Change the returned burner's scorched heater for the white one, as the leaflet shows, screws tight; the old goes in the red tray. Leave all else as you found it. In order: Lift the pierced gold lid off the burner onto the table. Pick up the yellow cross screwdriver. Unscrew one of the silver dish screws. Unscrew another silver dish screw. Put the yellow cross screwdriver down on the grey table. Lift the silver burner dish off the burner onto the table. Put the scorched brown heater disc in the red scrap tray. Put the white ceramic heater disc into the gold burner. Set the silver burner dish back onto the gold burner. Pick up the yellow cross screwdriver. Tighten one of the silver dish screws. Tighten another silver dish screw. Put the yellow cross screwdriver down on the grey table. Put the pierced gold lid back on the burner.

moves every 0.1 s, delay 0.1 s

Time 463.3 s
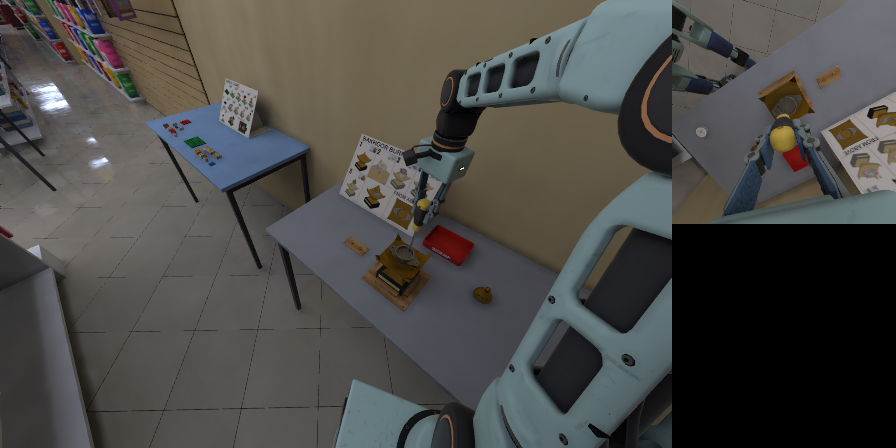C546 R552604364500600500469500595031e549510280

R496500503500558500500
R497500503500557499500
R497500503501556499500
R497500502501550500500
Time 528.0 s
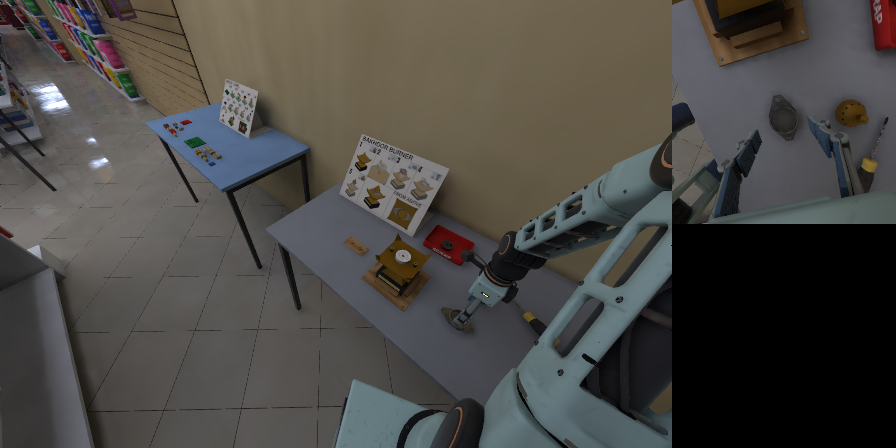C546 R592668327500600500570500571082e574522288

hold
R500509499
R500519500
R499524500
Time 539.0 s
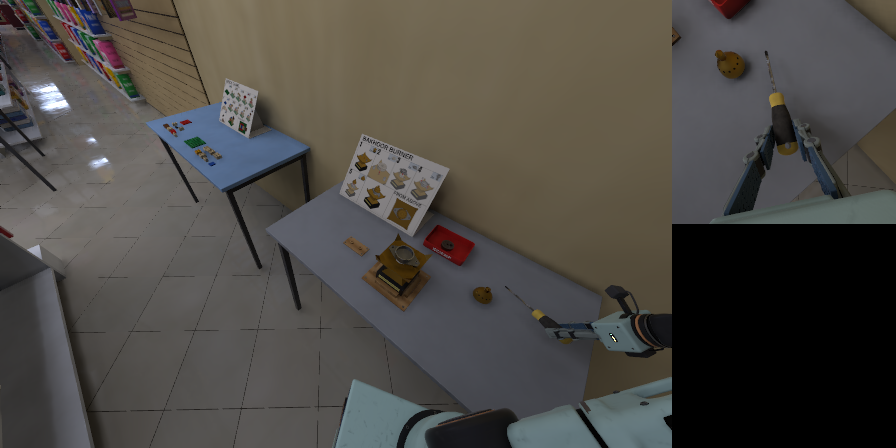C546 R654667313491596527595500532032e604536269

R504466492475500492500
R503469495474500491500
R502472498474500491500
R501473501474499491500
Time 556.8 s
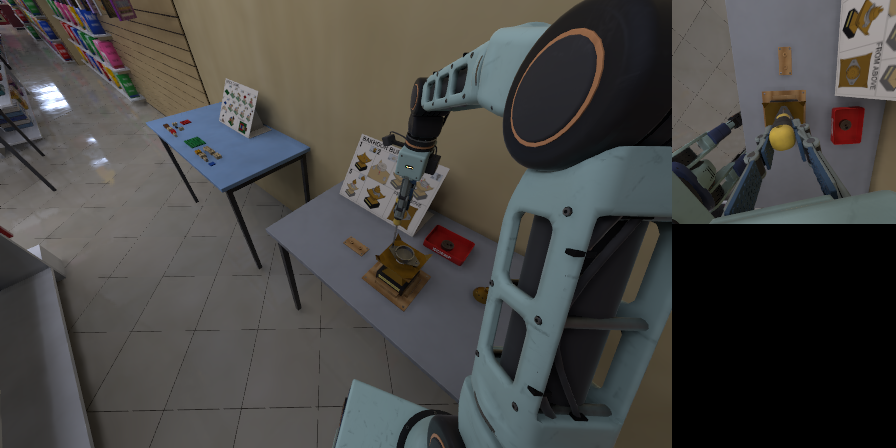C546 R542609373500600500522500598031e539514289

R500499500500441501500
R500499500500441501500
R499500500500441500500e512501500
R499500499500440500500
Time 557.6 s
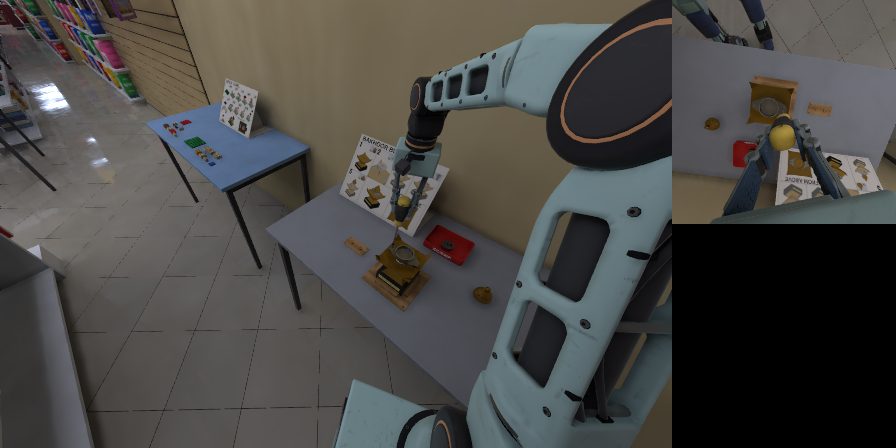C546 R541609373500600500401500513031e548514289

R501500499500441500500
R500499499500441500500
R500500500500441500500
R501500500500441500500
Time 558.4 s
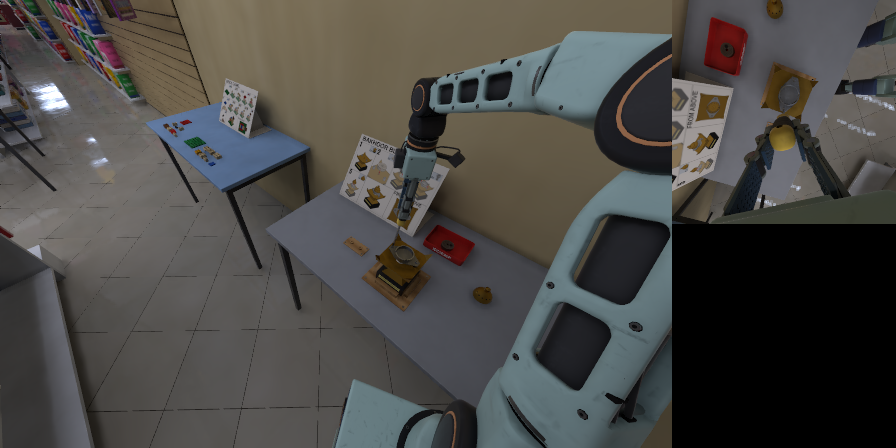C546 R542610373500600500508500400031e559517290

R500500501500441500500
R501500500500440501500
R501500501500445501500
R500500501500466500500
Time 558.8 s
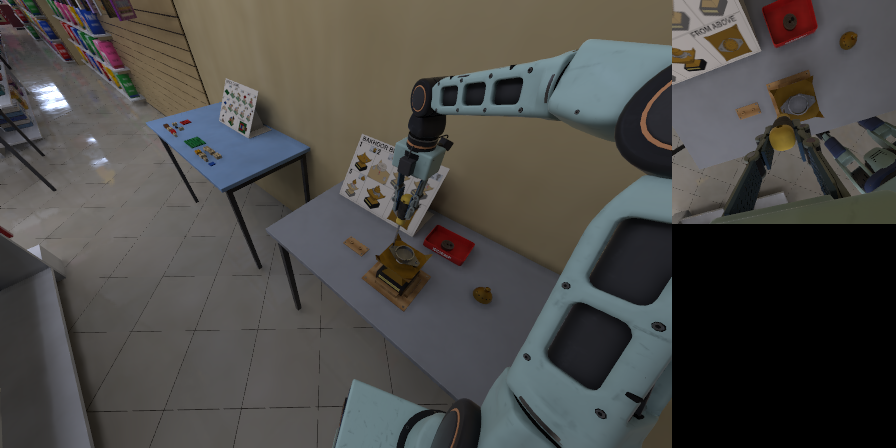C546 R542610373500600500581500442031e565520291

R500500500500488500500
R499500499500498500500
hold
hold
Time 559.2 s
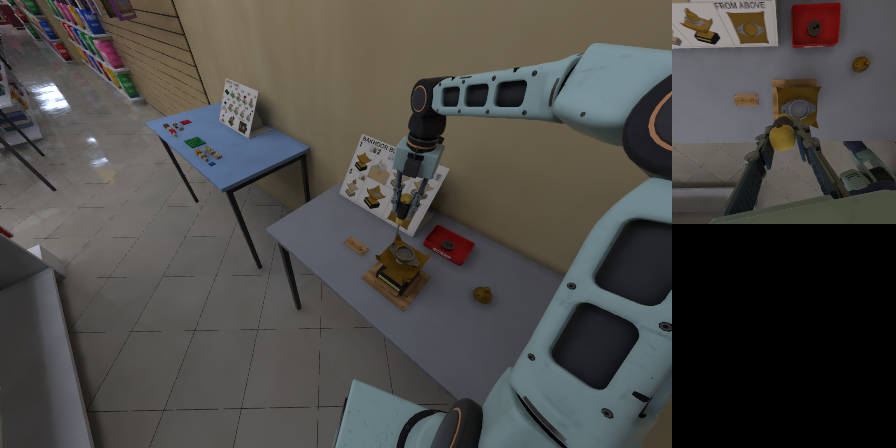C546 R542610373500600500587500451031e566520291

R500500500500500500500
R500502500
R500506500
R500507500500513500500
R500504500500537500500
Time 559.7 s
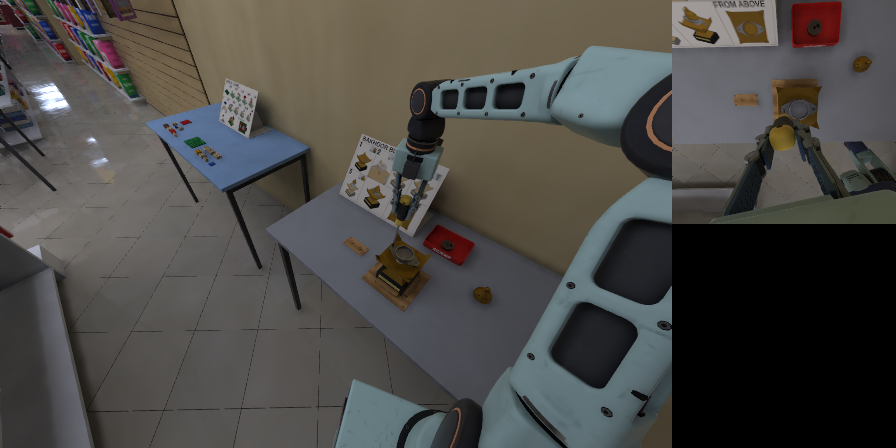C546 R542611373500600500579500439031e565520292

R499503499500554500500
R499502499500560499500
R498503499500560499500e487496499
R499503500500560500500
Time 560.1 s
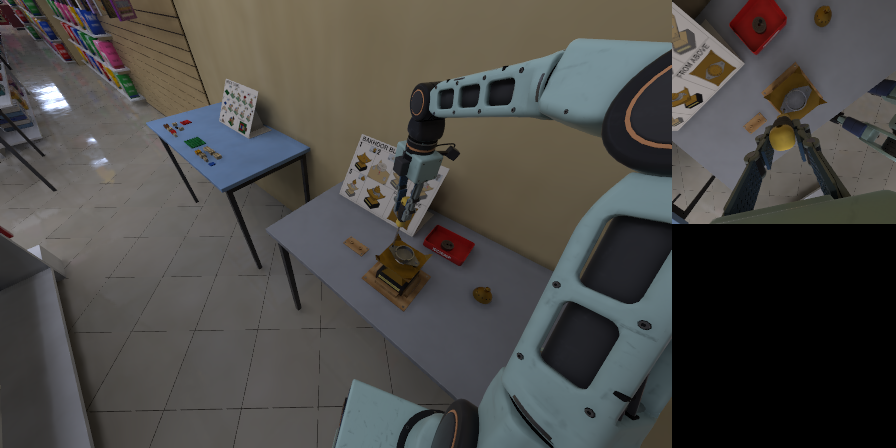C546 R542611373500600500515500401031e559517290

R499503500500561500500
R499503500500561500500
R498503500500561500500
R499503501500560500500
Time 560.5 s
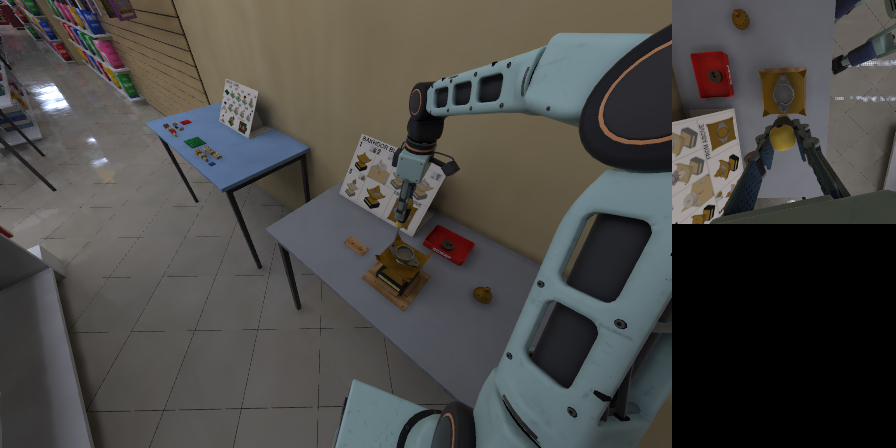C546 R542611373500600500431500427031e553515290

R499503501500560500500
R499503501500561500500
R499503501500561500500
R499503501500560500500
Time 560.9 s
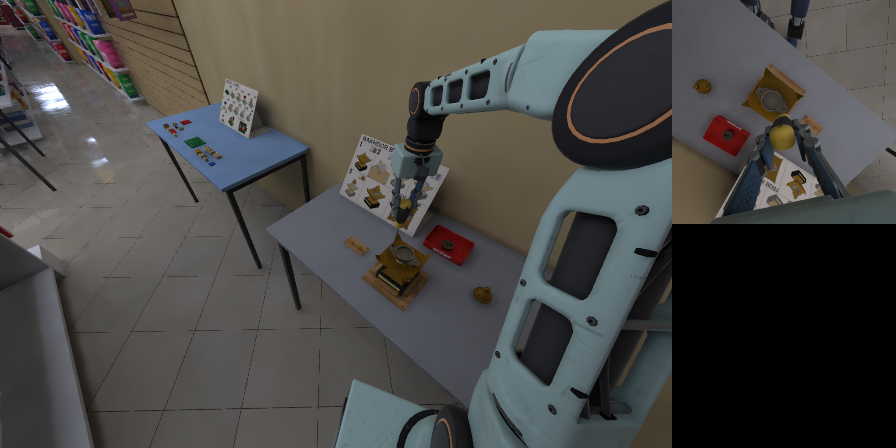C546 R541611373500600499402500519031e548515290

R500503501501560500500
R500503500501561500500
R500503501501560500500
R500503501500560499500
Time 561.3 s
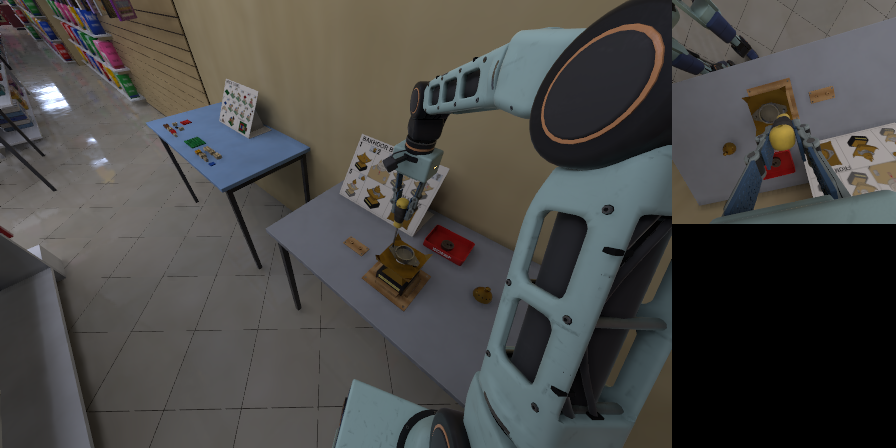C546 R541611373500600500454500589031e543514290

R500503501500561499500
R500503500500561499500
R501503500501560499500e494499500
R501503500500561499500
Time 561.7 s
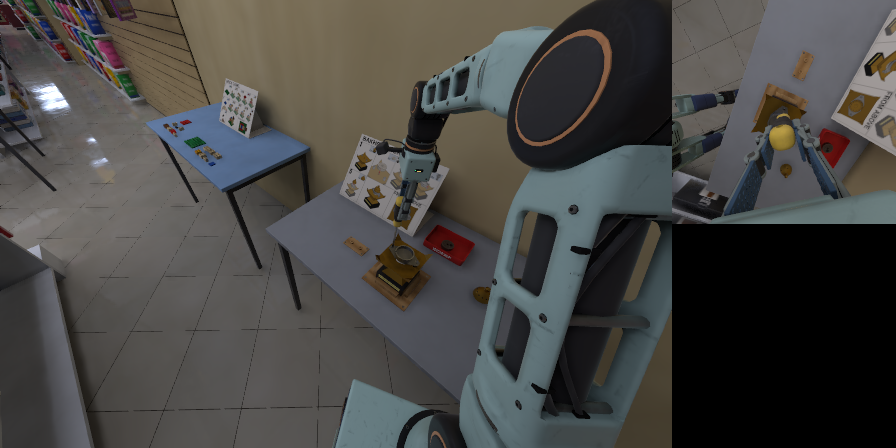C546 R542611373500600500530500595031e540514290

R501503500500548500500
R500503500500523499500
hold
hold
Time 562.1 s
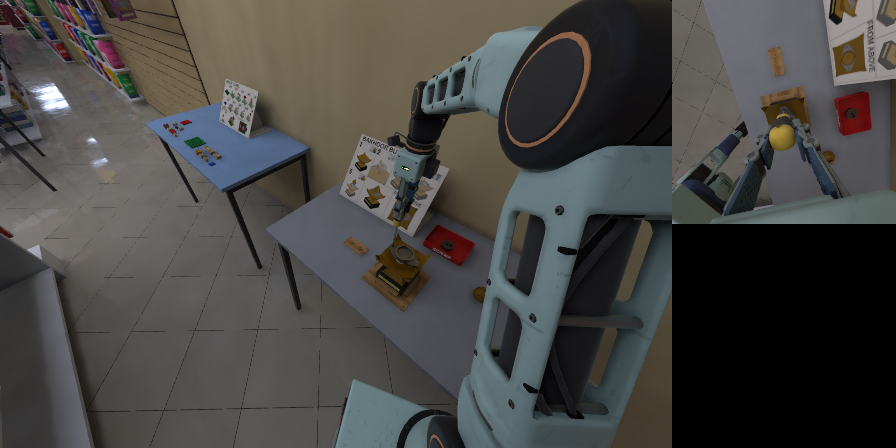C546 R542611373500600500567500574031e538514290

hold
R501498500500497500500
R501495500500490500500
R500494500500471500500
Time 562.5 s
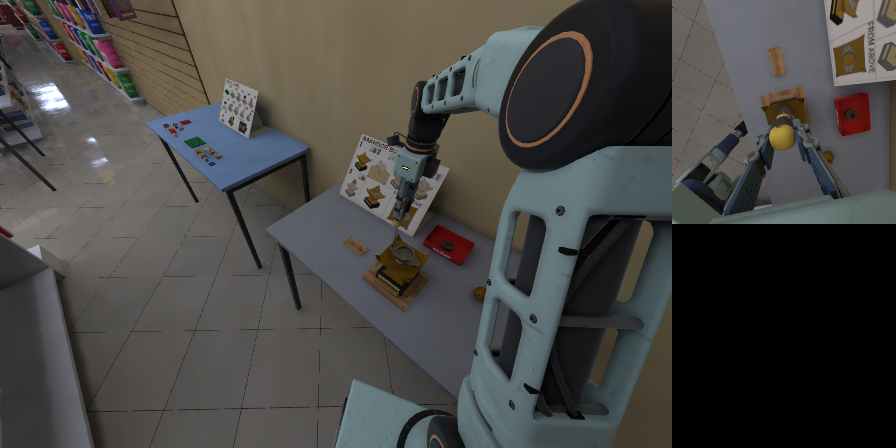C546 R542610373500600500558500582031e538514290

R498496500500452500500
R499498501500443500500
R500499501500441501500
R500500500499441501500
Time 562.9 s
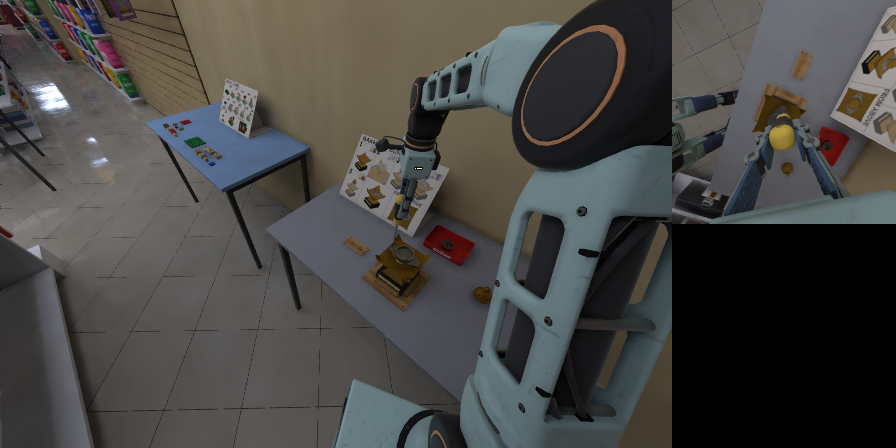C546 R541609373500600500478500598031e541514289

R500500500500441501500
R500500500500440501500
R500500499500441500500
R500500500500441500500
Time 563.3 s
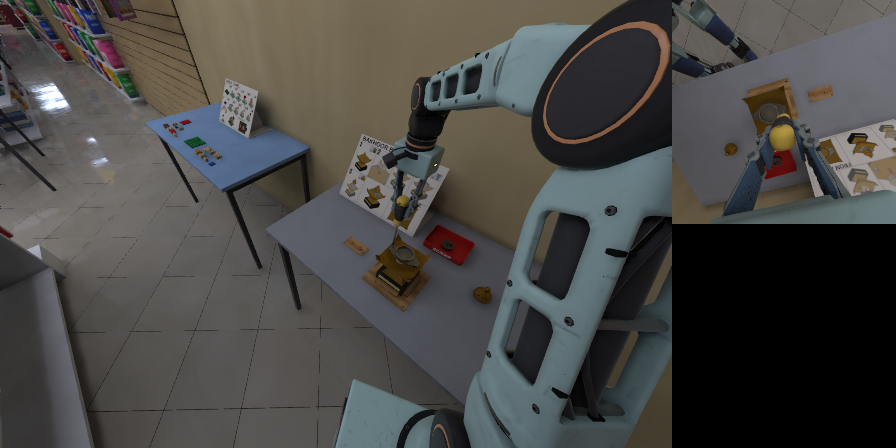C546 R541610373500600500416500554031e545514289

R500500500500441500500
R500500500500440501500
R500500499499441501500
R500500500500441500500
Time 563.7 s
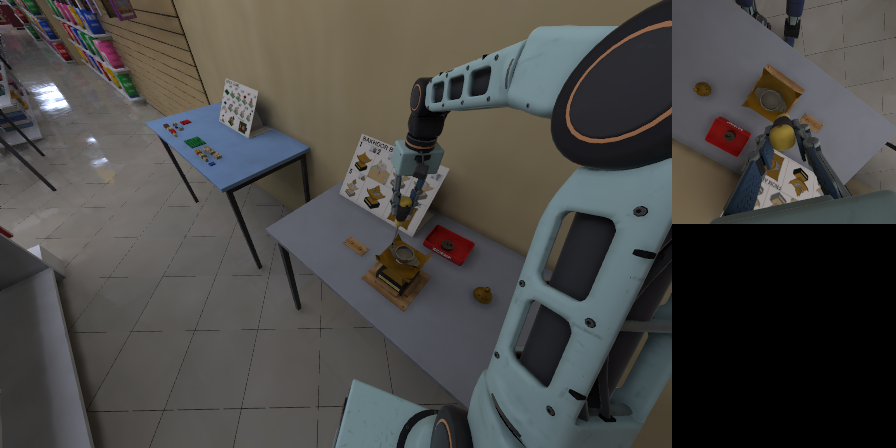C546 R541610373500600500405500469031e550515290

R500500500500441500500e514503500
R500500499500441500500
R501500499500441501500
R500500500500440501500
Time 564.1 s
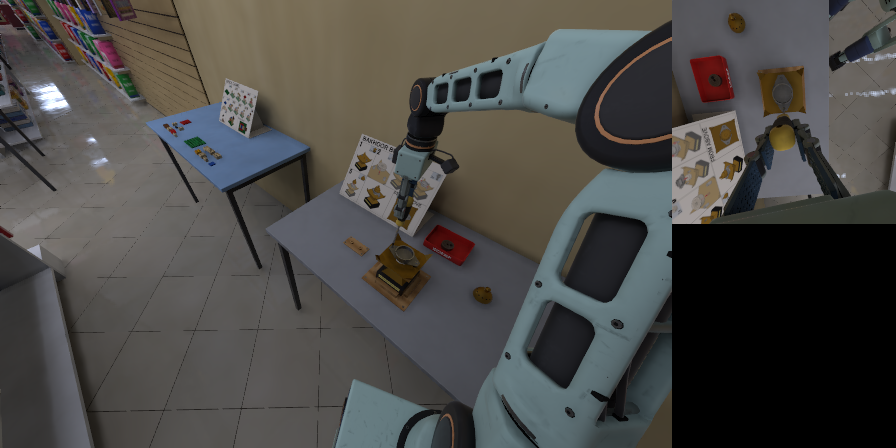C546 R542610373500600500475500403031e555516290

R500500500500440500500
R500500500500441500500
R500500500500441500500
R501500500500441500500
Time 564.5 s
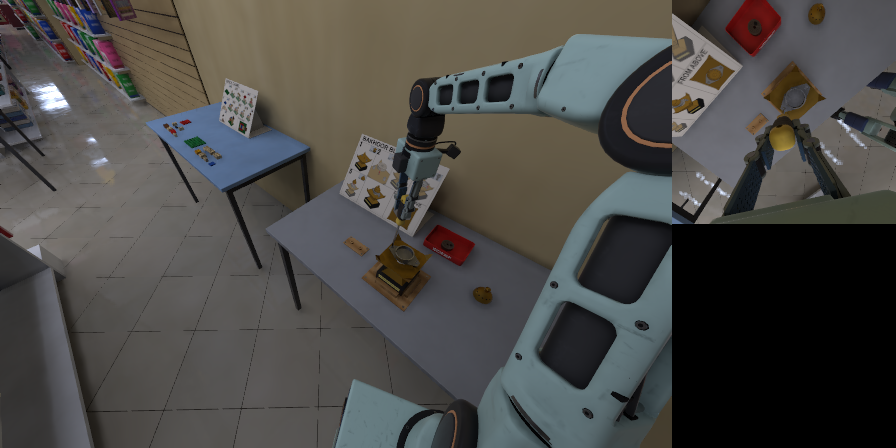C546 R542610373500600500559500420031e561518290

R501500500500444501500
R500500500500465501500
hold
hold
